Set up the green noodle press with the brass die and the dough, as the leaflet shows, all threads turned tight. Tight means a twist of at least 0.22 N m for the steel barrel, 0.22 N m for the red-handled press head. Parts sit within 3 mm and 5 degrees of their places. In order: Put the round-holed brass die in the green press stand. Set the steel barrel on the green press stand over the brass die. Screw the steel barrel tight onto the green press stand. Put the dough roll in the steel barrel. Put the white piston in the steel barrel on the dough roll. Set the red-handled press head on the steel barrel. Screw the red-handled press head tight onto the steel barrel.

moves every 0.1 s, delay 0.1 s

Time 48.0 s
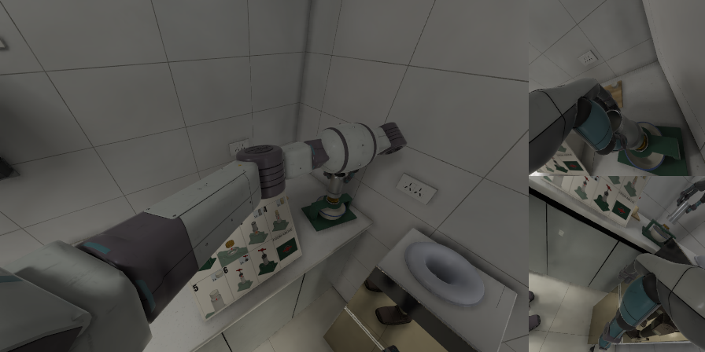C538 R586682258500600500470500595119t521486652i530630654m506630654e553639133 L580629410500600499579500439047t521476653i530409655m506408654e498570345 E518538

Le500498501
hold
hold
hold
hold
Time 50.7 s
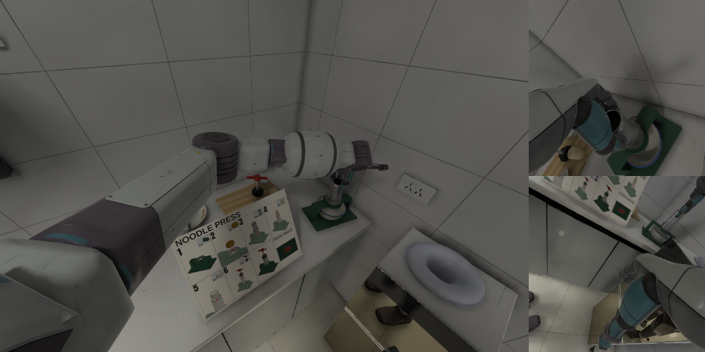C538 R587682258500600500470500595119t521486652i530630654m506630654e554639133 L581638409498600500471500404047t521476653i529409655m505408654e460566357 E518538

L499501499499542498500e473491504
L499501500499537499500
L500501500499534499500
L500501500498532499500e494505500
L499501500498530499500
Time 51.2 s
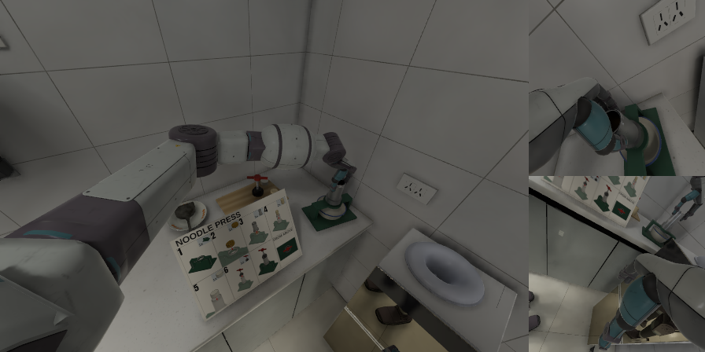C538 R587682258500600500470500595119t521486652i530630654m506630654e554639133 L581639409499600501416500446047t521476653i529409655m505409654e452565358 E518538

L500501500499530499500
L500501500499531499500
L500502499499531500500
L500501499499532500500
L500501499499535500500e538521489
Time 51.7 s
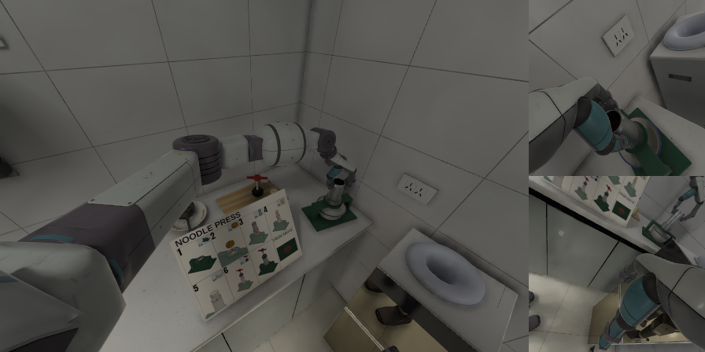C538 R587682258500600500470500595119t521486652i530630654m506630654e554639132 L580638408500600501400500499047t521476653i529409654m505409654e459572356 E518538

L500502499499539501500
L500502499499539501500
L500502499500535501500
L501501498500526501500
L501501498499514501500
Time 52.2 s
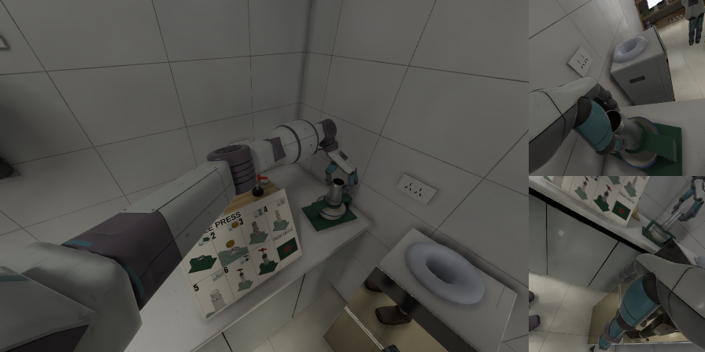C538 R587683258500600500470500595119t521486652i530630654m506630654e554640133 L580639409501600501420500559047t521476653i529409654m505409654e485573350 E518538

hold
hold
hold
L501502498t500484497i500509498m501505499
L501502498500500500500t500499500i500501500m500501500
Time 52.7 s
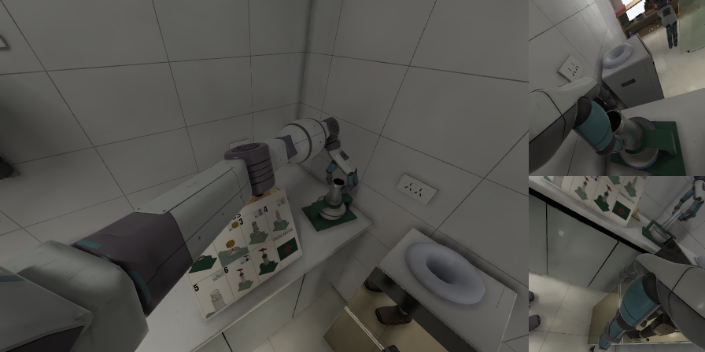C538 R587682258500600500470500595119t521486652i530630654m506630654e554639133 L580639409500600500424500565047t521477653i529409654m505409654e490571348 E518538

Lt500501500i500499500m500499500
hold
L500502499500499500500t500499500i500498500m500498500
L500502500500497500500t500499500
L500501500500488500500t501502500i500495500m500495500
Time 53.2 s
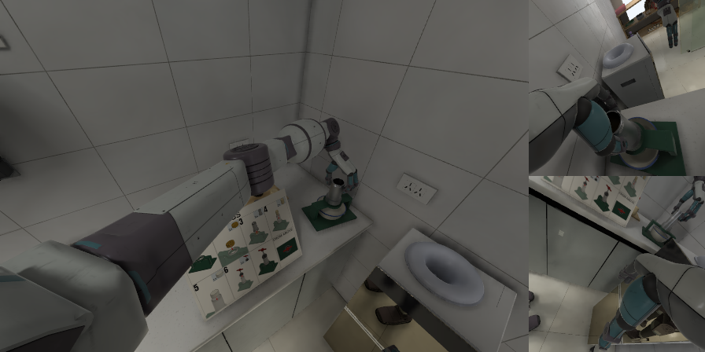C538 R587682258500600500470500595119t521486652i530630654m506630654e554639133 L580639409500600500424500565052t520481653i530408654m505408654e488572349 E518538

L501500500500477500500t501503500i500495500m500495500e452511513
L499500500500468500500i500496500
L499500499500463499500
L500499499500462498500t500499500
L501499499500464498500e459496506
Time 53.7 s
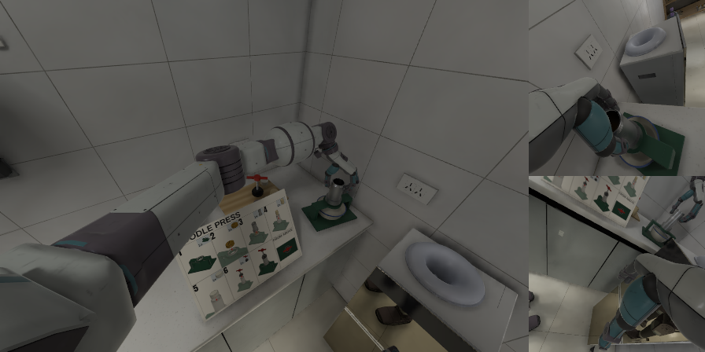C538 R587682258500600500470500595119t521486652i530630654m506630654e554639132 L580639408498600500403498526060t521483653i530403654m505402654e467576353 E518538

L501501500501466498500
L501500501501467499500
L501501500500467499500e484497502
L501499500501468499500
L500500501501468499500
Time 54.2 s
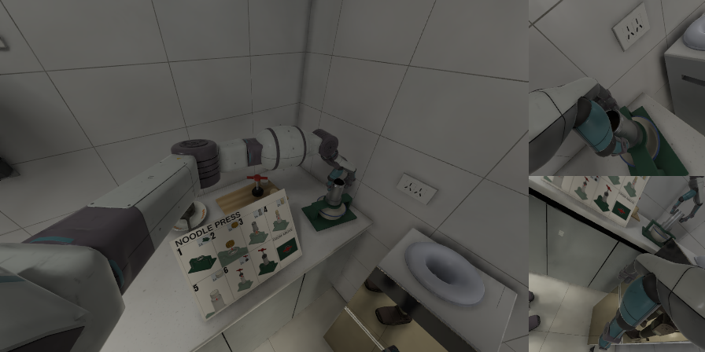C538 R586682258500600500470500595119t521486652i530630654m506630654e554639132 L581639408499600499407499464060t521482653i530402654m505402654e453573356 E518538

L501499501501467500500
L501501501501464500500
L501501501501462500500e517502498
L501500501501456501500
L501498501501450501500e540502494
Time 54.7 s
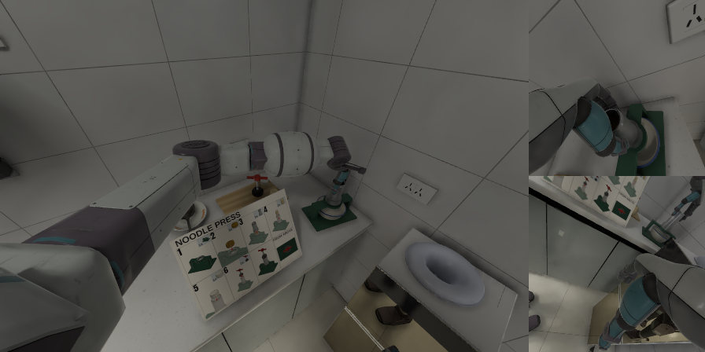C538 R587682258500600500470500595119t521486652i530630654m506630654e554639133 L581640409501600499453499412060t521482653i530402654m505402654e458574355 E518538

L501501501501447501500
L501500502502446502500e558504488
L501500501501445502500
L500499500501445502500e568502478
L499500499501453503500e562491479
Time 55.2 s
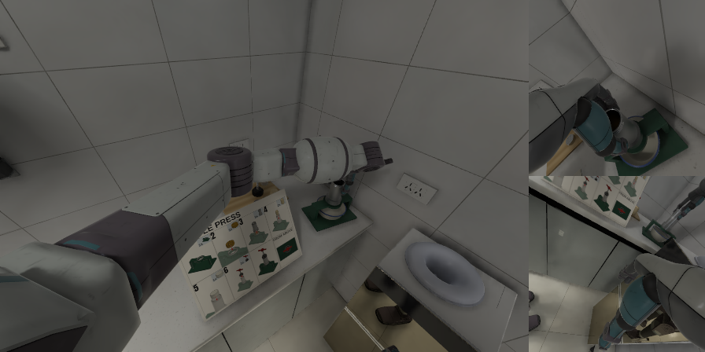C538 R586682258500600500470500595119t521486652i530630654m506630654e554639132 L581639410503600499546498411059t521482653i530402654m505402654e486577348 E518538

L500499499501463503500e552482482
L499499500500477502500
L499498500500490502500
hold
hold
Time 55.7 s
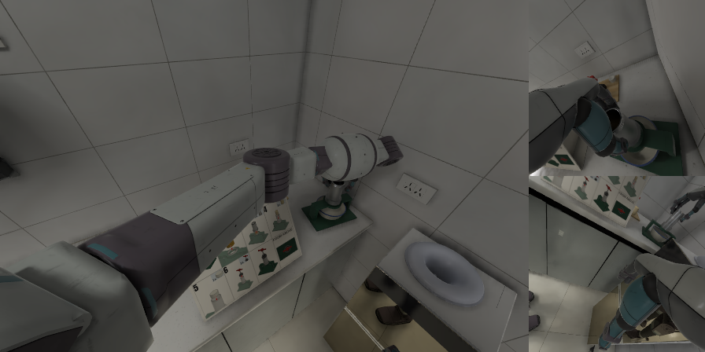C538 R586682258500600500470500595119t521486652i530630654m506630654e553639133 L581639410500600500581500442059t521482653i530402654m505402654e501572343 E518538

hold
hold
hold
L501500501
hold
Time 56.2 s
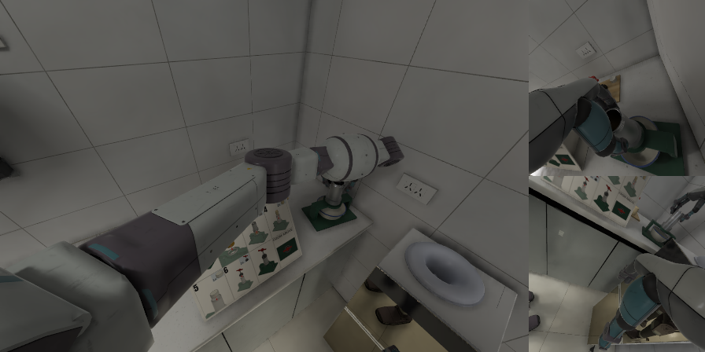C538 R586682258500600500470500595119t521486652i530630654m506630654e554639132 L581639410500600500581500442059t521482653i530402654m505402654e501572343 E518538

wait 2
Lt500497500i500502500m500502500
Lt500494500i500506500m500506500
Lt500491500i500509500m500509500
L500501500500503500500t500495500i500506500m500502500
L501501499500513500500t501494499i500503499
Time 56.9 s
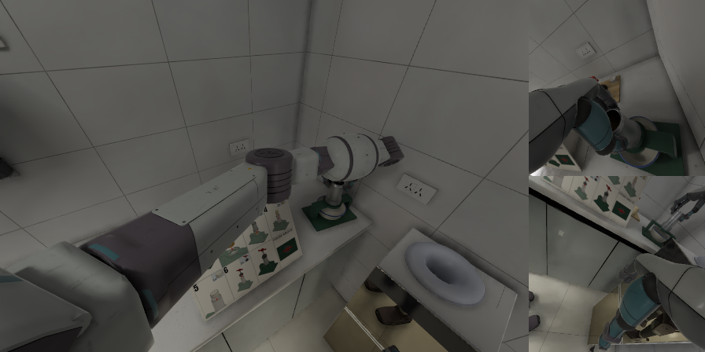C538 R587682258500600500470500595119t521486652i530630654m506630654e554639132 L581639410500600500581500441050t521478653i530407655m505407655e501572343 E518538

L501501499500525499500t501483497i500509498m501503498e466498517
L500500500500539499500t502474494i500517496m501509497
L500500500500550499500i500518497
L500500500499554499500t502474494i500520496m500511497e437492521
L500500500499555499500
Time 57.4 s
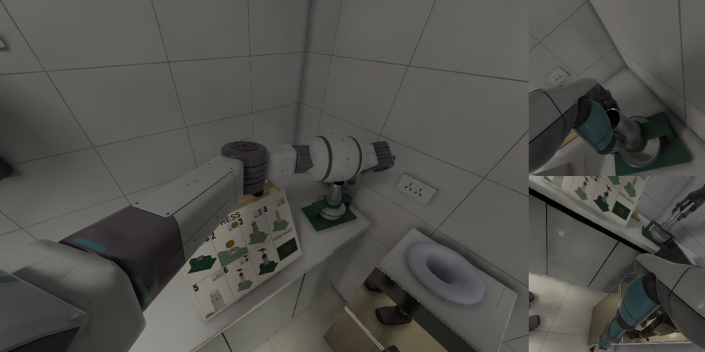C538 R587682258500600500470500595119t521486652i530630654m506630654e554639133 L581640409499600500530501405048t521475653i530407654m506407654e476570353 E518538

L501500500499554499500m501511498e445493512
L500500500499553499500i499518497m501510498e452493509
L500500500499547498500e463488507
L500500500499540498500
L501501500499536499500
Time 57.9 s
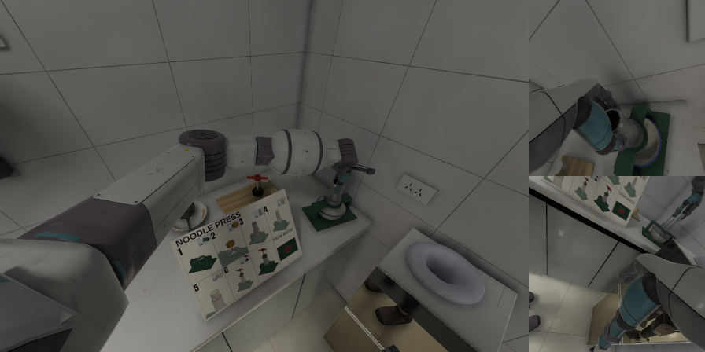C538 R587682258500600500470500595119t521486652i530630654m506630654e554639133 L581640409498600500448500415047t521476653i530408655m505408654e457566357 E518538

L501501500499534499500e490500501
L501500501499531499500
L501500501498530499500
L501500500498530499500
L501501500499531499500
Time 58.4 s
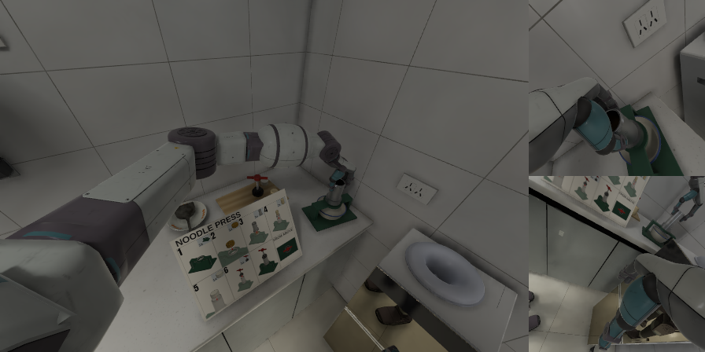C538 R587682258500600500470500595119t521486652i530630654m506630654e554639132 L581639408499600501408500460047t521476653i530409655m505408654e452566357 E518538

L501501500499531500500
L501500499499531500500
L501501499499534500500e536516492
L501501500499539501500
L501501499499541501500
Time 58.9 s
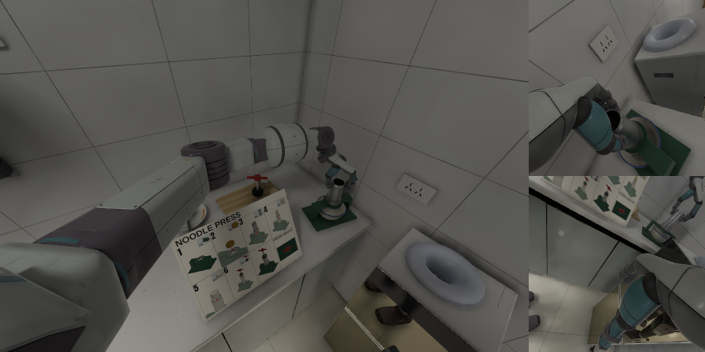C538 R587682258500600500470500595119t521486652i530630654m506630654e554639132 L580639409501600501401500516047t521476653i530409655m505408654e462575355 E518538

L502501499499536501500
L502501498499530501500
L501500498500520501500
hold
hold
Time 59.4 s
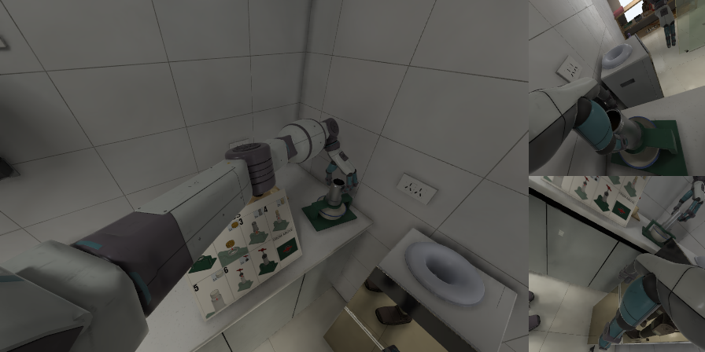C538 R586682258500600500470500595119t521486652i530630654m506630654e553639133 L580640409501600500427501568047t522477653i530409655m505409654e491571348 E518538

L501500498t501474494i499515496m501507498
Lt500488498i500507499m500503499
Lt500501500i501500500m500501500
Li500499500m500499500
hold
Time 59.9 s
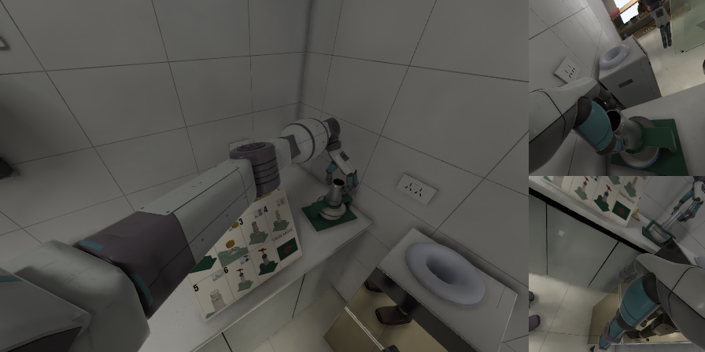C538 R587682258500600500470500595119t521486652i530630654m506630654e554639132 L580640409501600501428500569050t522480653i531409655m505409654e493570347 E518538

L500501499499497501500t500499500i500498500m500498500
L501501500500488501500t501500500i500497500m500497500
L501501500500479500500t501503500i500494500m500494500
L499500500500470499500t500502500
L499499500500463498500
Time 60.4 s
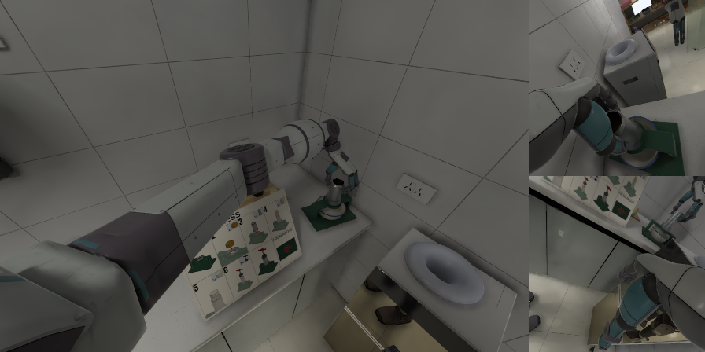C538 R586682258500600500470500595119t521486652i530630654m506630654e553639132 L580640409499600500415499552059t522483653i530404655m505404654e477575352 E518538

L500499499500461498500t499500500
L501500499500463498500t499499500e453501507
L502500500500465498500
L501500500501467499500t500499500
L501501500501468499500e479496503
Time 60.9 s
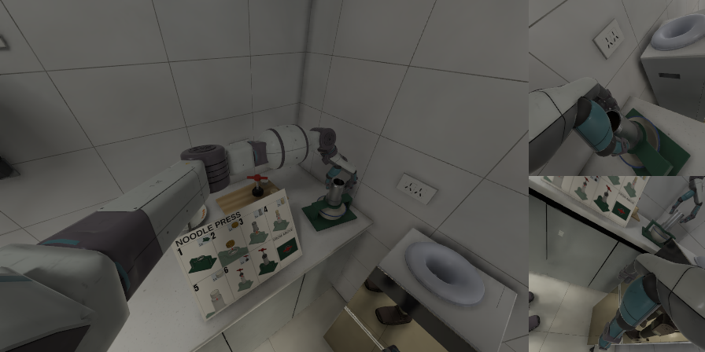C538 R587682258500600500470500595119t521486652i530630654m506630654e554639133 L581640409499600500401499488060t521483653i530402655m505402654e455575355 E518538

L500499501501468499500
L501500501500468499500
L501498501501467499500
L501500501501465500500
L501500501501463500500
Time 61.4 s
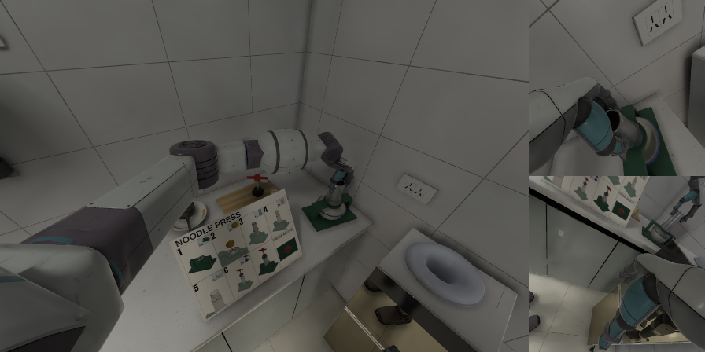C538 R587682258500600500470500595119t521486652i530630654m506630654e554639132 L581640408500600499420500439060t521482653i530402655m505402654e452574356 E518538

L501500501501459500500
L501499501501454501500e533503496
L501500502501449501500
L501499502501446502500e554503489
L501501501501446502500
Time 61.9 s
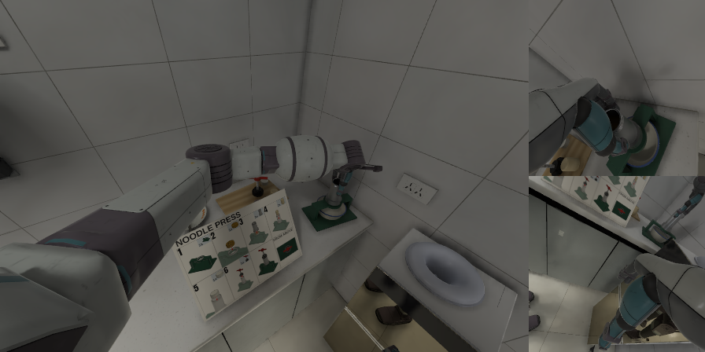C538 R587682258500600500470500595119t521486652i530630654m506630654e554639133 L581640409502600499497499400060t521482653i530402655m505402654e470577353 E518538

L501499501501446502500e566501481
L500500500501450503500
L499499499501459503500e555487482
L499500499501472502500e539482488
L499498501501486502500
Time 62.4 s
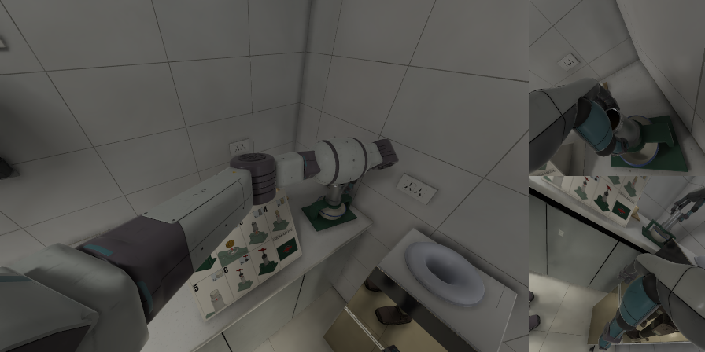C538 R586682258500600500470500595119t521486652i530630654m506630654e553639133 L581640410502600500573499432060t521482653i530402655m505402654e496574345 E518538

hold
hold
hold
L500499500
Lt500499500i500501500m500501500
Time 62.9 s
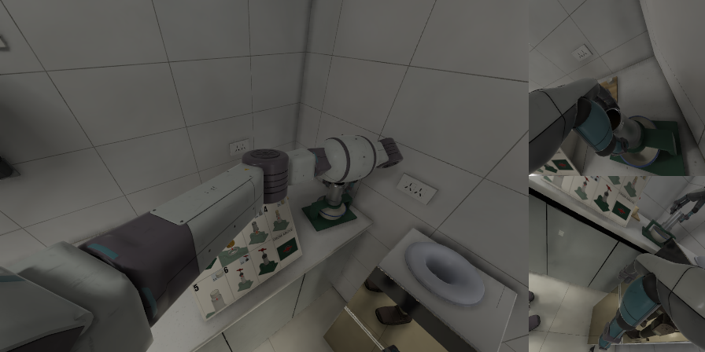C538 R587682258500600500470500595119t521486652i530630654m506630654e554639133 L581640410500600500578500437060t521482653i530402655m505402654e499573344 E518538

Lt500495500i500505500m500505500
Lt500492500i500508500m500508500e499494503
L500500500500501500500t500489500i500510500m500510500
L501500500500502500500t500499500i500501500m500499500e497493503
L501500500500512500500t501489498i499506499m501501499e486494508
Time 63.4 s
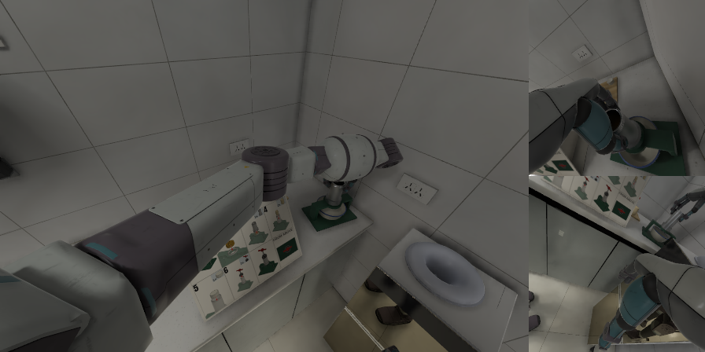C538 R586682258500600500470500595119t521486652i530630654m506630654e554639132 L581640409500600500578500437050t521478654i530407655m505408655e499572344 E518538

L501500500499524500500t501479495i499513497m501505498
L500500500499538499500t502474494i499518496m501509497
L500500500499549499500t501476494
L500500500499554499500t502473494i500520496m500512498
L500500500499555499500
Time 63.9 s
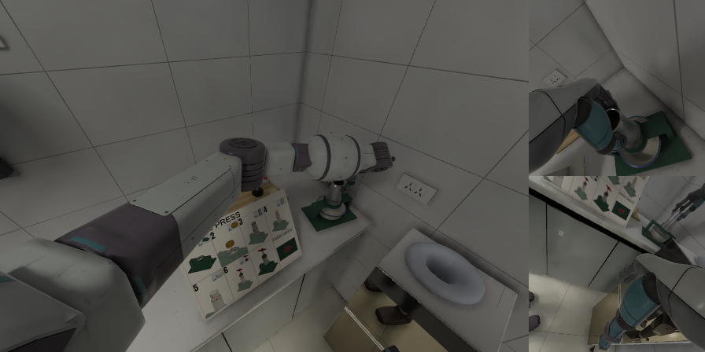C538 R587682258500600500470500595119t521486652i530630654m506630654e554639132 L581640409499600500526500403048t521475653i529407654m506407654e475569354 E518538

L500500499499553499500e445495511
L500500499499551498500
L500500500499546498500e464496505
L500500500499539498500
L500501500498535499500
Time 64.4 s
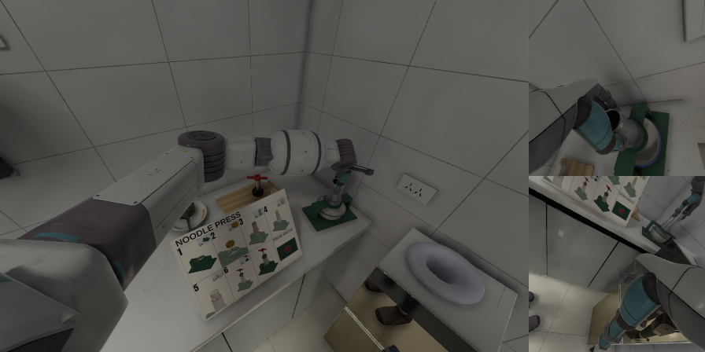C538 R587682258500600500470500595119t521486652i530630654m506630654e554639132 L581640409498600501446500416047t521476653i530409654m505408655e457567357 E518538

L501501500498534499500
L501500500499532499500e496503500
L500500500499531499500
L500501500498531499500
L501501500498531499500
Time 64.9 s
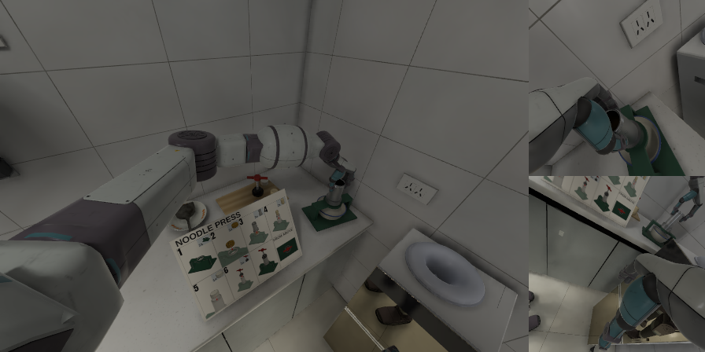C538 R587682258500600500470500595119t521486652i530630654m506630654e554639132 L581640408499600501407500463047t521477653i530409654m505409655e452568357 E518538

L501501499499531500500
L501501499499532500500e528507495
L501501499499535501500
L501501499499538501500e551498492
L501501499499539501500
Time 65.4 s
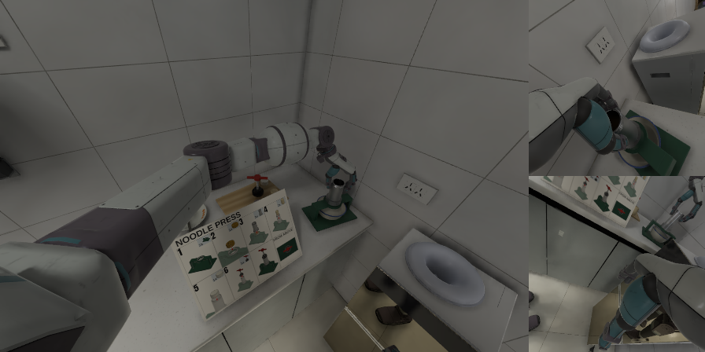C538 R587682258500600500470500595119t521486652i530630654m506630654e554639132 L580640409501600501402500521047t522477653i530409654m505409655e464574355 E518538

L501500499499533501500
L501500499499525501500
L501500498500520502500
L501500498500515502500
hold
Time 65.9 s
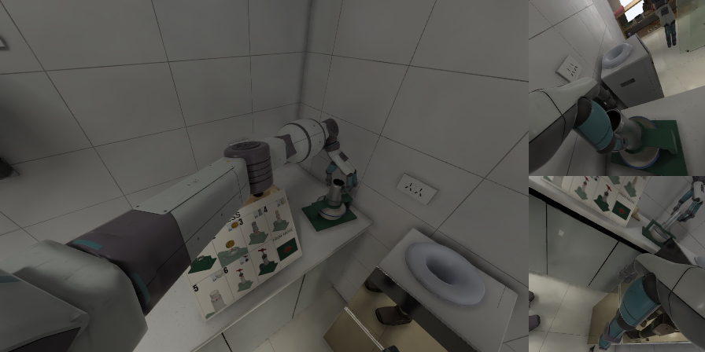C538 R587682258500600500470500595119t521486652i530630654m506630654e554639132 L580640409501600501429500571047t522477653i530409654m505409655e497569346 E518538

hold
Lt499470492i500516496m501508497
hold
Lt500485498i500508499m501504499
Lt501500500i499500500m500501500
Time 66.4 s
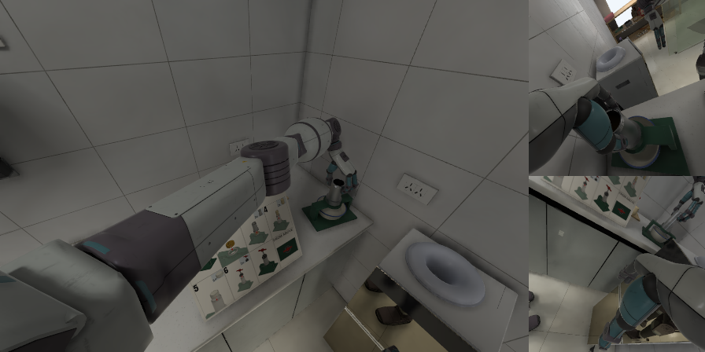C538 R587682258500600500470500595119t521486652i530630654m506630654e554639132 L580640409500600500432500573047t522477653i531410654m506409654e500568344 E518538

Lt501500500i499499500m499500500
Lt501500500m499499500
Lt500499500i500499500
L500500499500499500500t500499500i500498500m500498500
L500501499500495500500t500502500i500495500m500495500
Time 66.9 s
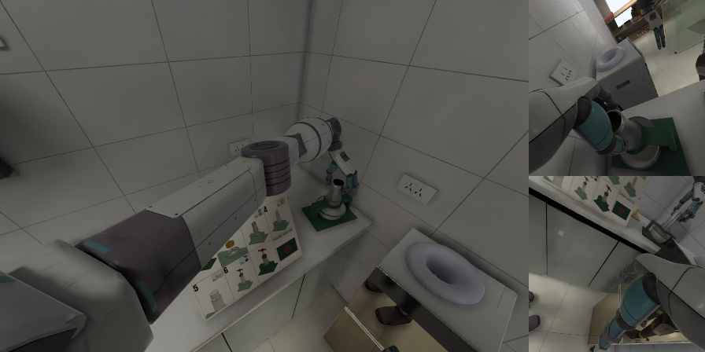C538 R586682258500600500470500595119t521486652i530630654m506630654e554639132 L580640409500600500432500573053t522481654i530408654m505408654e499568345 E518538

L500501500500488500500t500503499i500495500m501494500
L500500500499482500500t499502499i500496500
L499499500500477500500t499500499e447507516
L500499500500469499500t499499500e439502517
L500500500500462498500t500498500
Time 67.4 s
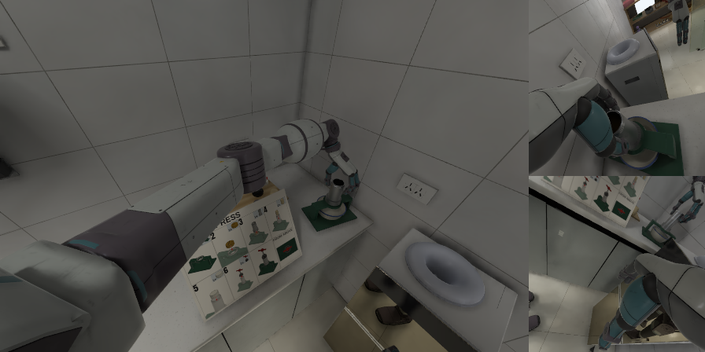C538 R586682258500600500470500595119t521486652i530630654m506630654e554639132 L581640408499600501416499555061t522484653i530403654m506402654e481572351 E518538

L499501499500462498500e445496511
L500500499500465498500
L501498500500468498500
L501501500500469498500e477481506
L501501501501469499500
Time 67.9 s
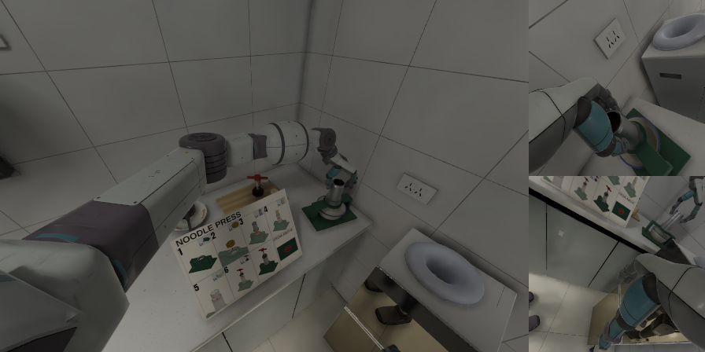C538 R587682258500600500470500595119t521486652i530630654m506630654e554639133 L581640408499600499401499488060t522482653i530402654m506402654e456566357 E518538

L501498502501470499500e489489503
L501500500501471499500e492509500
L500503500500468500500e496524497
L500499502501464500500e503522496
L501498502501462500500
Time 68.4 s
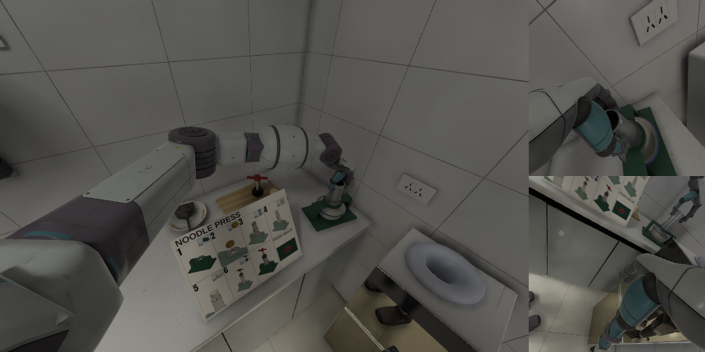C538 R587682258500600500470500595119t521486652i530630654m506630654e554639132 L581640408500600499423499436060t522482653i530402654m506402654e453569357 E518538

L501499502501458501500
L501500501501453501500
L502500502502449501500e544504494
L501500502502447502500
L501499502501446502500e561503486
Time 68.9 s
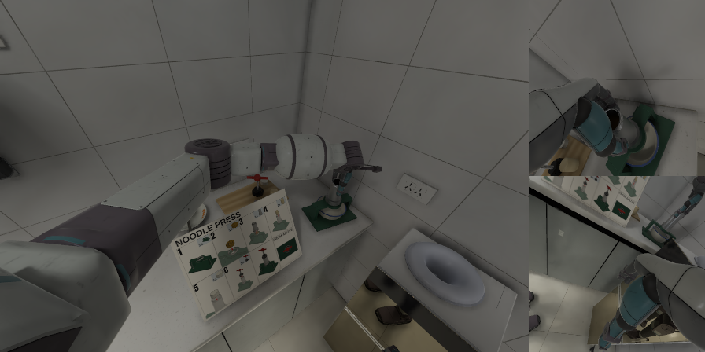C538 R587682258500600500470500595119t521486652i530630654m506630654e554639132 L581640409502600499495499400060t522482653i530402654m506402654e469573354 E518538

L500500501501446502500
L500499500501452503500
L500501498500461503500e553494481
L499500499500475502500e536487488
L499498501501489502500
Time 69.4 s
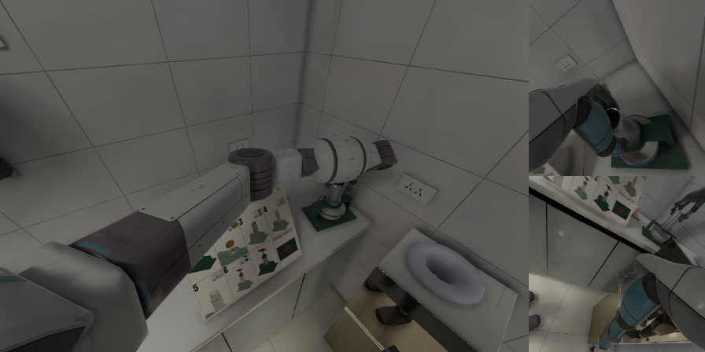C538 R586682258500600500470500595119t521486652i530630654m506630654e553639132 L581640409502600499571498429060t522482653i530402654m506402654e495572346 E518538

hold
L499500500
hold
hold
hold
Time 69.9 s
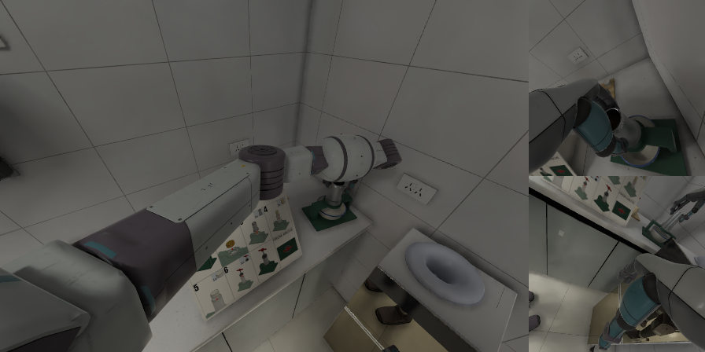C538 R587682258500600500470500595119t521486652i530630654m506630654e554639133 L581640410500600500574500433060t522482653i530402654m506402654e497571345 E518538

L500500501
hold
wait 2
Lt500498500i500502500m500502500
Lt500495500i500505500m500506500
Lt500491500i500509500m500509500
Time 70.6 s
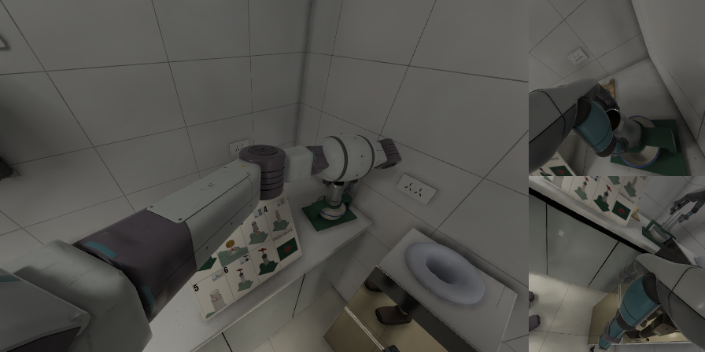C538 R587682258500600500470500595119t521486652i530630654m506630654e554639133 L581640410500600500574500433058t522481653i530403655m506403654e497571345 E518538

L500500500500502500500t500490500i500510500m500506500
L500500499500513500500t500497500i500502500m500501500
L501500499500526500500t501487498i500508498m500503498
L500500500500539500500t501477495i500515496m501508497e452494520
L500500500499549499500t501475494i499517496m501509497
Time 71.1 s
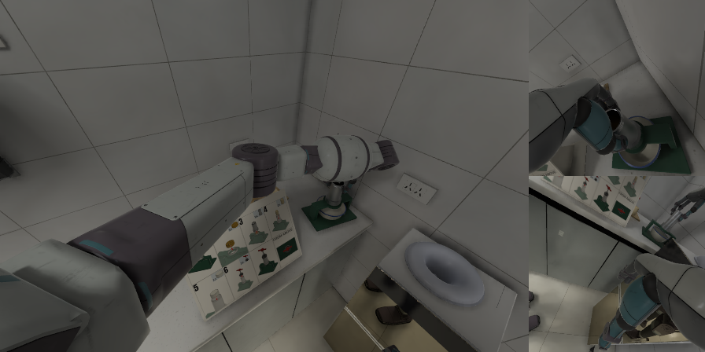C538 R586682258500600500470500595119t521486652i530630654m506630654e553639133 L581640410499600500560501420050t522476653i530407655m505406655e490571348 E518538

L500500499499554499500t502473493i499519496m501512497e438491519
L500500499499555499500t503473494
L500500500499552499500e448494510
L500500500499549498500e458489508
L500500500499544498500
